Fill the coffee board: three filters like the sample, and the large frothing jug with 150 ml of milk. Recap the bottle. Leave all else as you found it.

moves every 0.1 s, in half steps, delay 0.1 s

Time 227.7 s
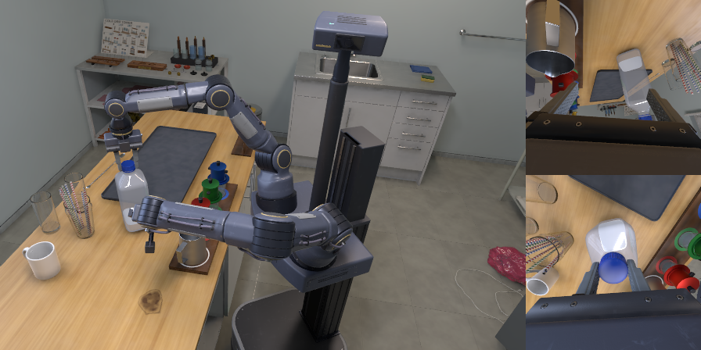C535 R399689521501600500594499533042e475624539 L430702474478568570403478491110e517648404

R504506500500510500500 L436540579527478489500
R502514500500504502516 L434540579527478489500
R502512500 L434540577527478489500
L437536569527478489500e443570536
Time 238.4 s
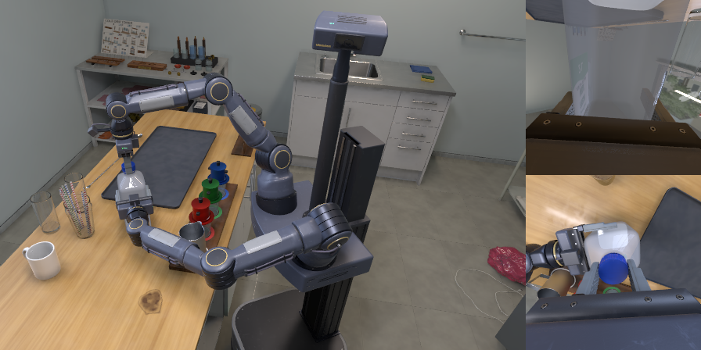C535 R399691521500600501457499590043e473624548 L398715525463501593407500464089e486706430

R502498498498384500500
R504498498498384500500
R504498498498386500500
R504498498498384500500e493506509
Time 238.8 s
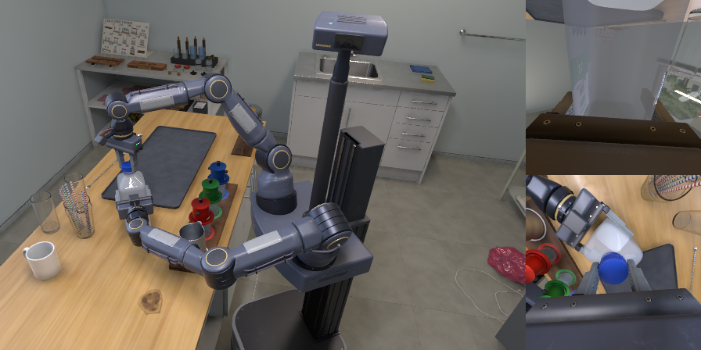C535 R399691521500600501404500530043e471625552 L397715525463501593407500463089e486706430

R504498498498384500500
R504498498498384500500
R502498500500392500500
R502494500500430500500
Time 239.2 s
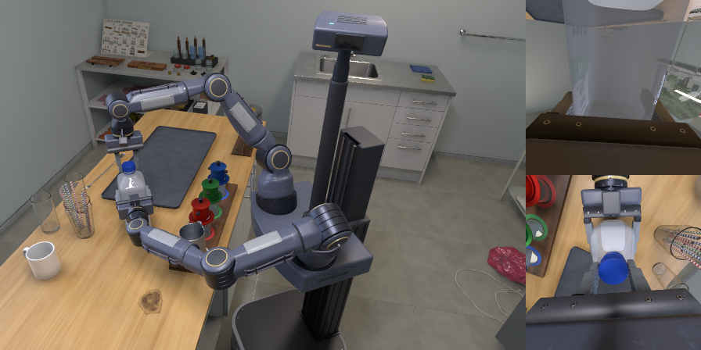C535 R399691521500600500413500450043e470626555 L398715525464500593407500464089e486706430

R502492498
R504492498
hold
hold
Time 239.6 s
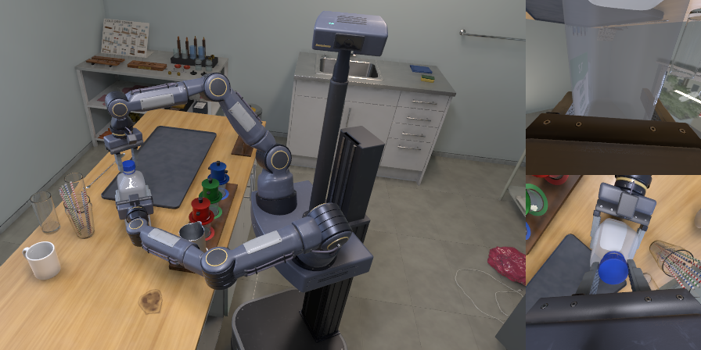C535 R399690521500600500426500433043e470626556 L397715525464500593407500464089e486706430

hold
R502482500
R504462498
R513440495
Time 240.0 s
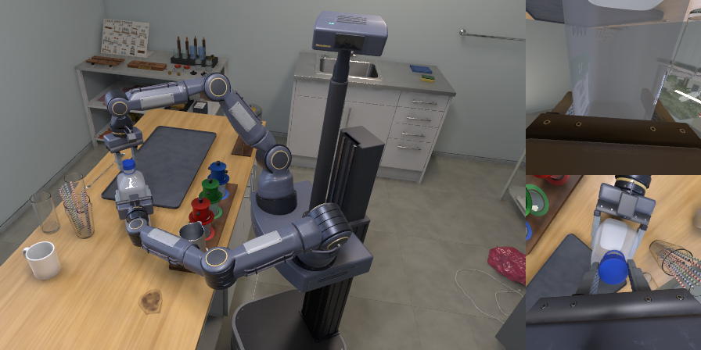C535 R399688521500600500426500433043e470626556 L397715525464501593407500464089e486706430

R525434489498502500500 L502496500
R551462478496506498500 L502482500
R577498465495508495500 L504466498500500502500
R594524459495510495500 L511448489499500508500e502482484
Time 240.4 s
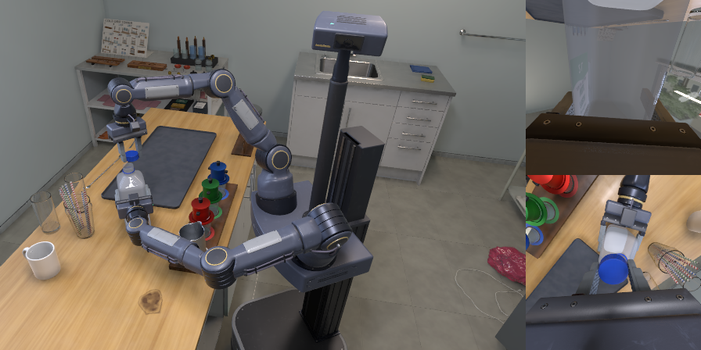C535 R406679518501600498424499435043e474623556 L397714525464501593407500464089e486705430

R602534456493512495500 L517444478498502516500
R604540454493512495500 L527464461495504528500
R602540454493512495500 L534492452492508537500
R602540454493512495500 L537508446491508543500
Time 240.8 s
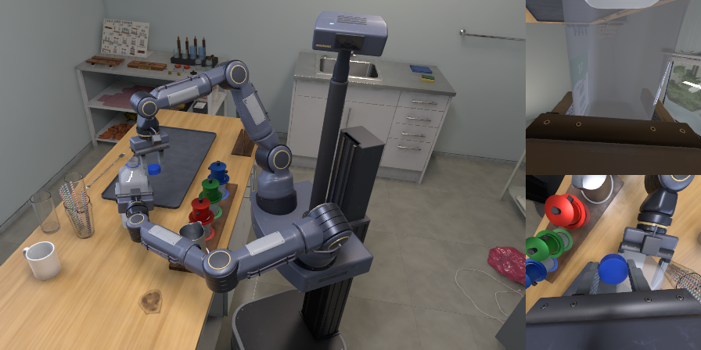C535 R426686509504600493419499442043e484617561 L401706520465499594407485466089e487702424

R602540456493512495500 L539510446491508543500
R604540454493510495500 L541510444489508543500
R602540454493510495500 L541510446489510543500
R602540454493512495500 L539508444491510543500e530528469
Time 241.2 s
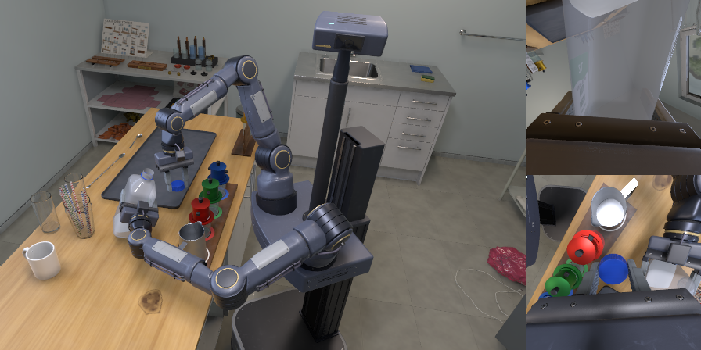C535 R447695500506599487414498448043e492613564 L409708508472497596415455473089e493707415

R602540456493512495500 L539510446491508541500e530530471
R602540456493512495500 L538510448489508541500
R602540456493512495500 L538510448489510543500
R598538457493510495500 L538510448489510543500
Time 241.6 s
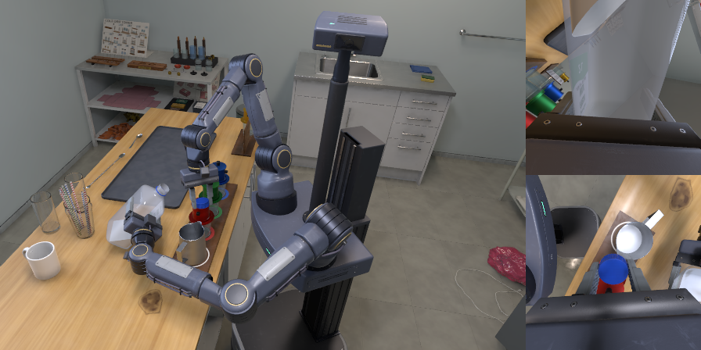C535 R465703491507598482410499455043e496612564 L415711498478496597428433481089e500712409

R594536459493510495500 L539512446491508545500
R572528468493508495500 L539512446491508545500
R551518480 L538512448489508543500
R525508491498502498500 L529508459490508533500e524512485
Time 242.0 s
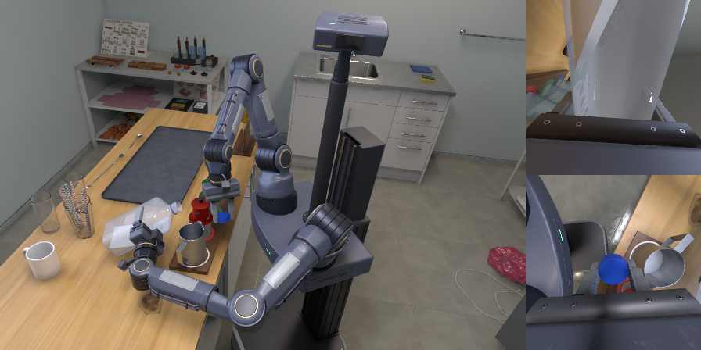C535 R484711483509597477407500462043e497611561 L424714486485498599455411491089e506715403

L521504472493506523500e513512493
L512502487e506508499
L504498497499500506500e502500498
hold
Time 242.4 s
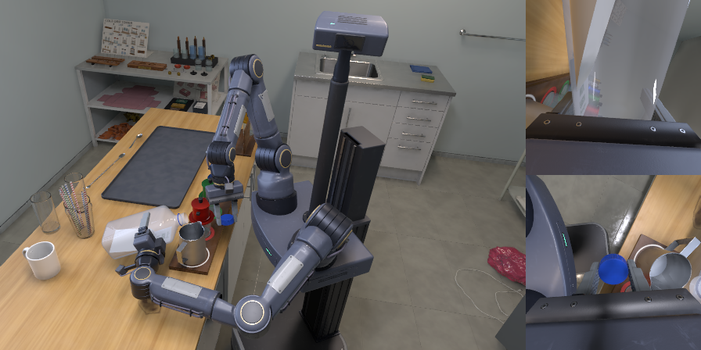C535 R486711482510597476407500463043e496611559 L427715480488500599466406496089e510717400

hold
hold
hold
L502496502502500504500
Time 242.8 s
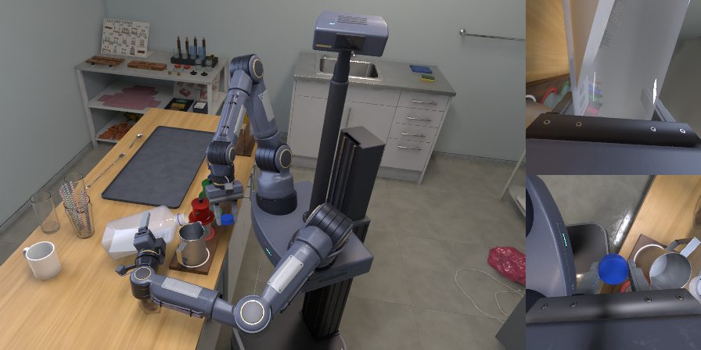C535 R486711482510597476407500463043e496611559 L427715480488500599467406496089e510717400

L502498504
hold
hold
hold
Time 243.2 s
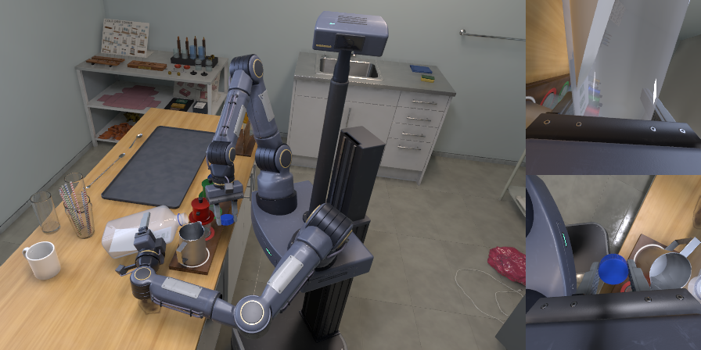C535 R486711482510597476407500463043e496611559 L427715481488500599468406496089e510717401

L502494500499500512500
L502494500497500522500
L502496502497500526500
L502500502497500524500
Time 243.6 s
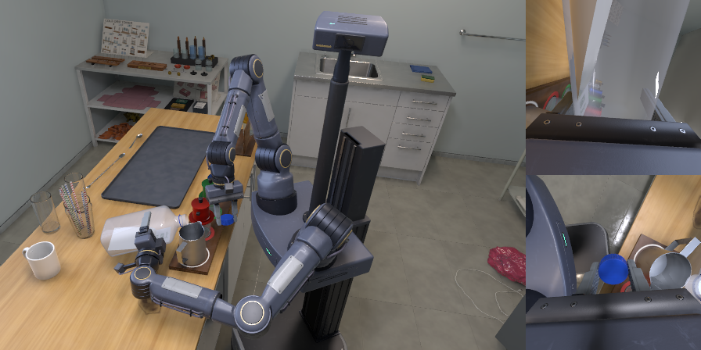C535 R486711482510597476407500463043e496611559 L427715481488500599476403497089e510718401

L502496502497500526500
L502492500497500526500
L504490500497500522500
L504492502498500518500
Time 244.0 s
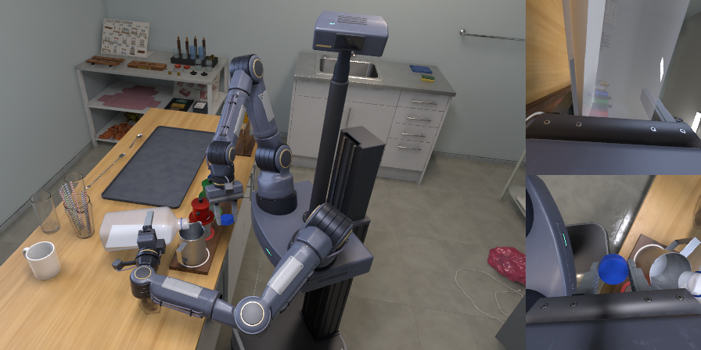C535 R486711482510597476407500463043e496611559 L427714481488500599493400499089e510719401

L504492502498500516500
L504492502498500516500
L506490501498500516500
L506488501498500516500
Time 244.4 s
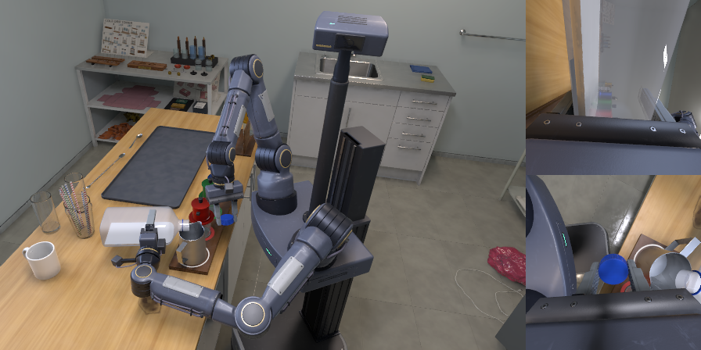C535 R486711482510597476407500463043e496611559 L428713481488500599504400501089e510719401

L506486501498500516500
L506486503498500516500
L506488503498500518500e500508504
L506488503498502518500
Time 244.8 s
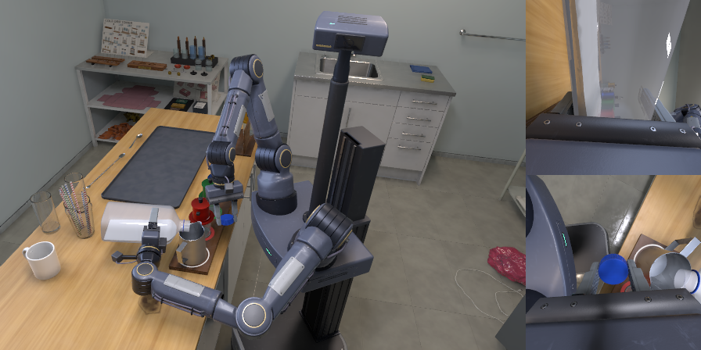C535 R486711482510597476407500463043e496611559 L428711481488500599515401502089e510719401

L508488503498502516500
L508488503498500514500
L506490501
L502494500502500504500
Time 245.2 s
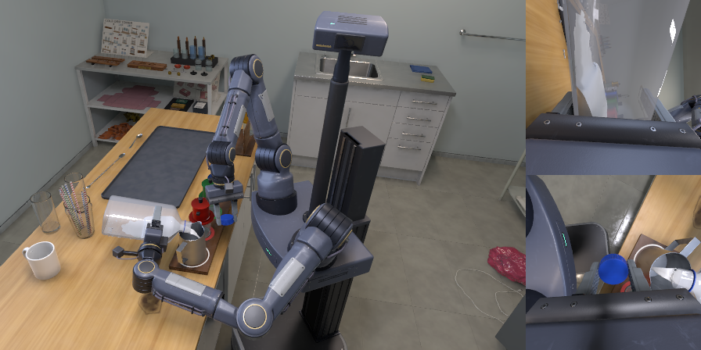C535 R486711482510597476407500463043e496611559 L429709481488500599525403503089e511720401

hold
L502498502500500500500
hold
hold
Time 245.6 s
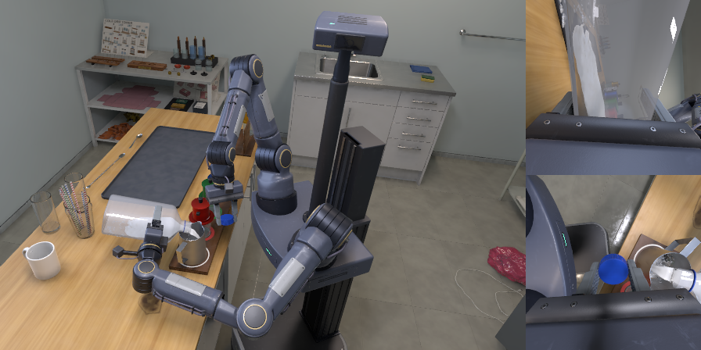C535 R486711482510597476407500463043e496611559 L429709481488500599526404503089e511720401

hold
hold
hold
hold
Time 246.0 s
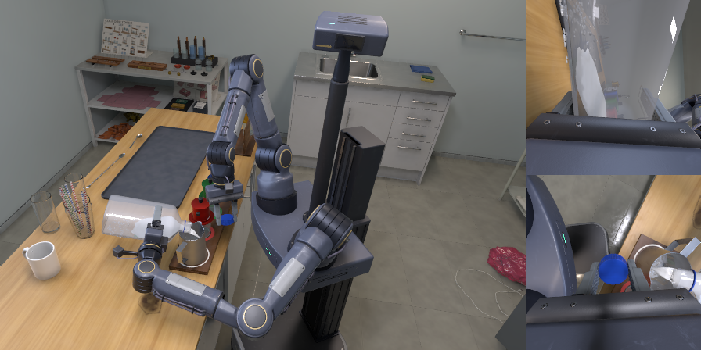C535 R486711482510597476407500463043e496611559 L429709481488500599526404503089e511720401

hold
hold
hold
hold
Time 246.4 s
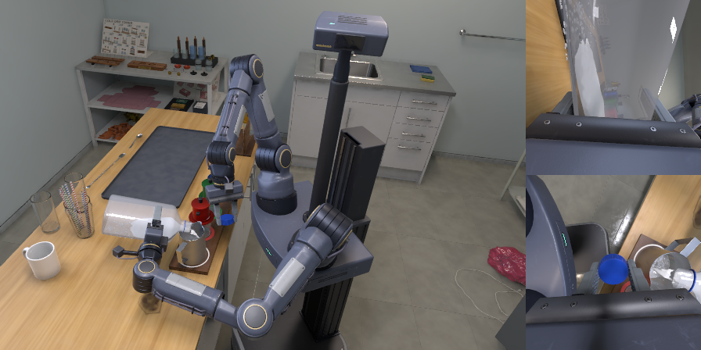C535 R486711482510597476407500463043e496611559 L429709481488500599526404503089e511720401

hold
hold
hold
L502498500500500498500
